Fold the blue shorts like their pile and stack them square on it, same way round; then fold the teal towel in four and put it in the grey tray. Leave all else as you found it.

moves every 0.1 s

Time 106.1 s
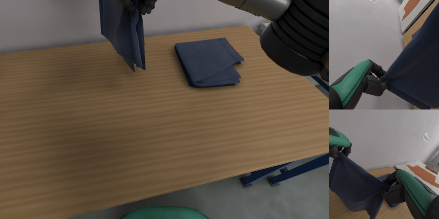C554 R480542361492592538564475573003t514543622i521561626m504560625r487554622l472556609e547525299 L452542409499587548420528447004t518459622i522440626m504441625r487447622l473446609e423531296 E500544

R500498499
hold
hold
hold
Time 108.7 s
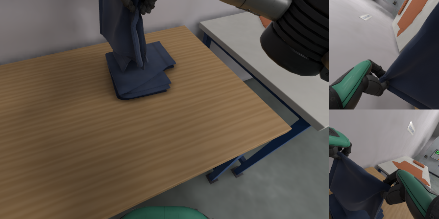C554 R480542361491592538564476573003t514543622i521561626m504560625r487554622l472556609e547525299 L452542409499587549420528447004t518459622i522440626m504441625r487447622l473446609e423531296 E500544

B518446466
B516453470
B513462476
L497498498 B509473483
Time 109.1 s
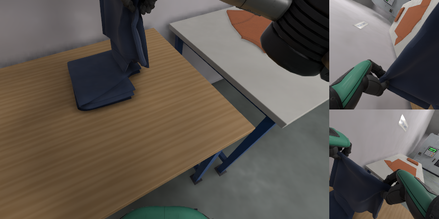C554 R479542361491592538564476573003t514543622i521561626m504560625r487554622l472556609e544525298 L452542409498587548420528447004t518459622i522440626m504441625r487447622l473446609e420531295 E500544

B505485490
hold
hold
hold
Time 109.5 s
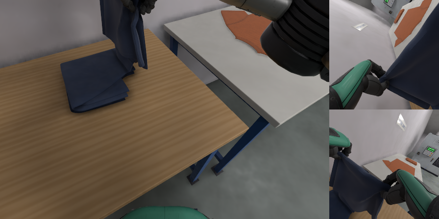C554 R480542361491592538564476573003t514543622i521561626m504560625r487554622l472556609e548525299 L452542409499587549420529447004t518459622i522440626m504441625r487447622l473446609e424531297 E500544

hold
hold
hold
hold
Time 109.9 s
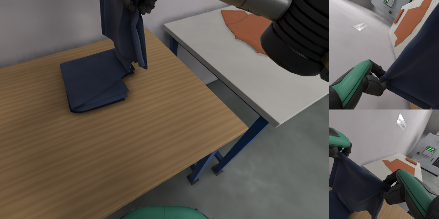C554 R480542361491592538564476573003t514543622i521561626m504560625r487554622l472556609e547525299 L452542409499587549420528447004t518459622i522440626m504441625r487447622l473446609e423531296 E500544

hold
hold
hold
hold
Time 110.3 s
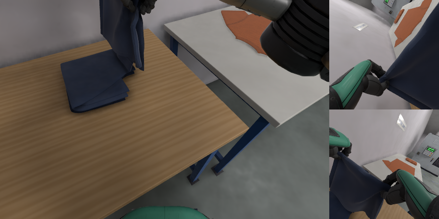C554 R480542361491592538564476573003t514543622i521561626m504560625r487554622l472556609e547525299 L452542409499587549420528447004t518459622i522440626m504441625r487447622l473446609e423531296 E500544

hold
E506491
E522468
E541441
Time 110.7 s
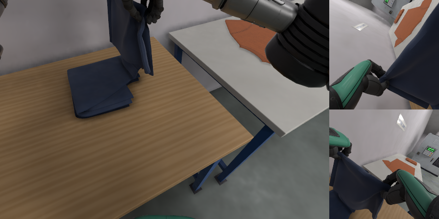C552 R483543361492592538566476571003t514543622i521561626m504560625r487554622l472556609e549525297 L457543410500587549419529449004t518459622i522440626m504441625r487447622l473446609e425532298 E502542

E552425
E548431
E531455
hold
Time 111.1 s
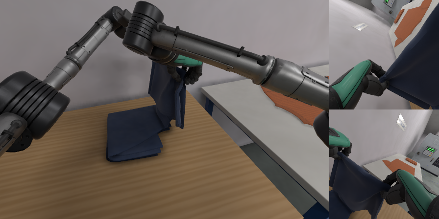C534 R510549359500592539579476556003t514543622i521561626m504560625r487554622l472556609e562531284 L494549413510587548410528466004t518459622i522440626m504441625r487447622l473446609e440538309 E513525

hold
hold
hold
hold
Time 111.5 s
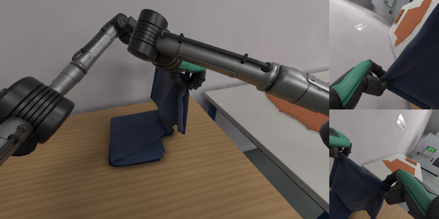C534 R511549359501592539580476555003t514543622i521561626m504560625r487554622l472556609e562532283 L496549413510587548410528467004t518459622i522440626m504441625r487447622l473446609e441538310 E514524

hold
hold
hold
hold
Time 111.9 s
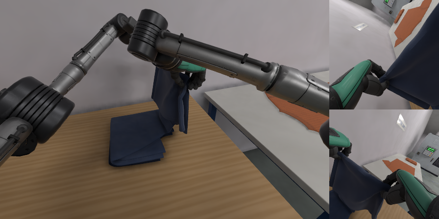C534 R511549359501592539580476555003t514543622i521561626m504560625r487554622l472556609e562532283 L496549413510587548410528467004t518459622i522440626m504441625r487447622l473446609e441538310 E514524

hold
hold
hold
hold
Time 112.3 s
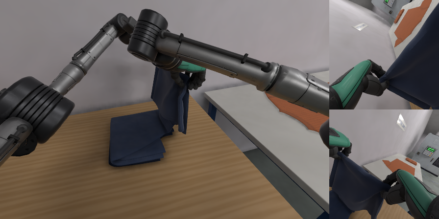C534 R511549359501592539580476555003t514543622i521561626m504560625r487554622l472556609e562532283 L496549413510587548410528467004t518459622i522440626m504441625r487447622l473446609e441538310 E514524

hold
hold
hold
R505495502e503493499 L504495501502500499500
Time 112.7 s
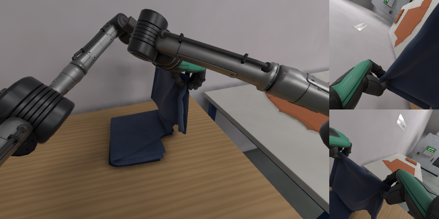C534 R511549359501592539580476556003t514543622i521561626m504560625r487554622l472556609e562532283 L496549413510587548410529467004t518459622i522440626m504441625r487447622l473446609e441538310 E514524

R510490504e507486497 L509491504504500498500
R512489504e508488497 L511490505504500497500
R512491504 L511492504504500497500
R512494504 L510496503504500498500
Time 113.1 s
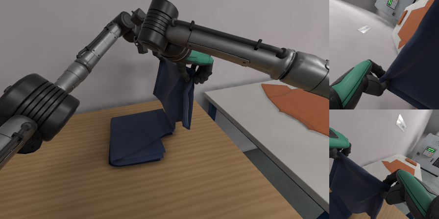C534 R516546361501592539580476555003t514543622i521560626m504560625r487554622l472556609e565528282 L500545415514584553411534469004t518459622i522440626m504441625r487447622l473446609e444537310 E514524

R511496503501499499500 L509497504504500498500
R511499502 L510500504503500497500
R512501502501501499500 L511502503503501497500
R510503502502501498500 L510504502503501498500
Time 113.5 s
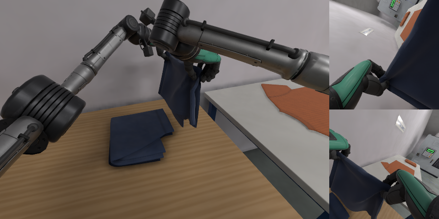C534 R520546362502592540579474555003t514543622i521561626m504560625r487554622l472556609e568528281 L505546416517581555412538471004t518459622i522440626m504441625r487447622l473446609e446538310 E514524

R507505501502501498500 L507505502502501498500
R503507500502501498500 L503506501
R499508499 L499508500499501500500
R495509498501500499500 L496510500
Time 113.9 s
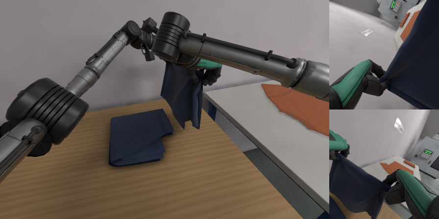C534 R522549363505591542579471554003t514543622i521561626m504560625r487554622l472556609e570530281 L506549417519581556413540472004t518459622i522440626m504441625r487447622l473446609e447539310 E514524

R493511498501500499500 L495511499498500501500
R493513498501501499500 L493512499
R493513498501501499500 L492512499499499501500
R492512498502501498500 L491513499498499501500
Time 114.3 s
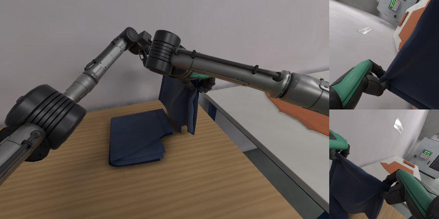C534 R519555363507590543579469553003t514543622i521561626m504560625r487554622l472556609e568532282 L503555417518583553412538471004t518459622i522440626m504441625r487447622l473446609e445542310 E514524

R491512497e494502501 L492513498498500501500
R491512497 L492512498
R492512497 L491512497499500501500
R491513496 L491513497498500502500
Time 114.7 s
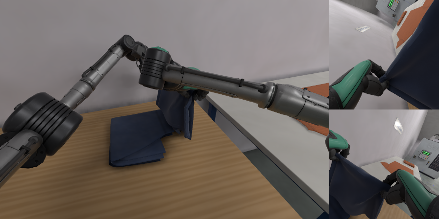C533 R516561362508589544579467552003t514543622i521561626m504560625r487554622l472556609e565535283 L500561416517584551412536470004t518459622i522440626m504441625r487447622l473446609e442546310 E514524

R490512496 L491513497498500502500
R489512496 L490512497499499502500
R489511496 L489512497499499502500
R488510496e492498501 L489510496498500501500
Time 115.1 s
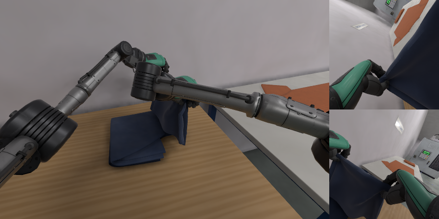C533 R511567361508589544579467552003t514543622i521561626m504560625r487554622l472556609e562537283 L495567415514586550411533468004t518459622i522440626m504441625r487447622l473446609e438549309 E514524

R489509496e492493501 L489508496498500501500
R489508496e491496501 L489508496
R489507496499499501500 L488507496
R489506496 L488507496
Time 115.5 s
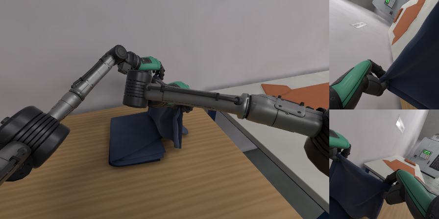C534 R506570359507590544579468553003t514543622i521560626m504560625r487554622l472556609e558536284 L490570413513587548411532468004t518459622i522440626m504441625r487447622l473446609e434552308 E514524

R488506495499500501500 L488507496
R488506496499500502500 L489506497
R488506496 L488506497
R488506496499499501500 L488506496
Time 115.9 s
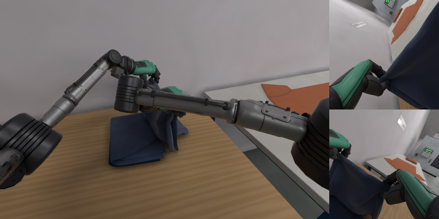C534 R500573357505590542579470554003t514543622i521560626m504560625r487554622l472556609e555538284 L485573411513587548411532468004t518459622i522440626m504441625r487447622l473446609e429555306 E514524

R488505496499499501500 L487506496
R487504496499499501500 L487504496
R487504496499500501500 L487504496
R487504496499500502500 L487504496e488501496
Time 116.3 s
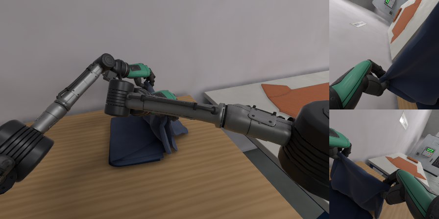C534 R495576356503591541579473555003t514543622i521560626m504560625r487554622l472556609e551539284 L479575410513586548411532468004t518459622i522440626m504441625r487447622l473446609e424558304 E514524

R487503496 L486504496
R487502495499499501500 L486502496
R487501495499499501500 L487501496
R492500497 L492500497
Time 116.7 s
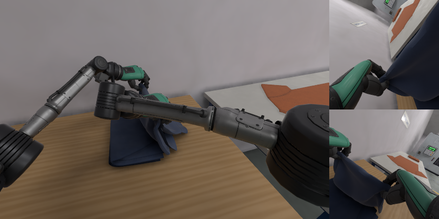C533 R489577354501592539579475556003t514543622i521560626m504560625r487554622l472556609e546540284 L474577408513586548411532468004t518459622i522440626m504441625r487447622l473446609e420559302 E514524

hold
hold
hold
hold
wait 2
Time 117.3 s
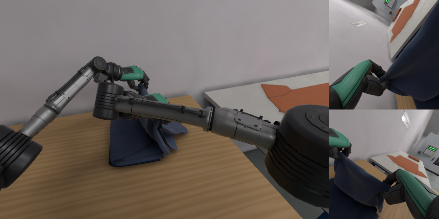C533 R489577354501592539579475556003t514543622i521560626m504560625r487554622l472556609e546541283 L474577408513587548411532468004t518459622i522440626m504441625r487447622l473446609e419559302 E514524

R501498499 L501498500
hold
hold
hold
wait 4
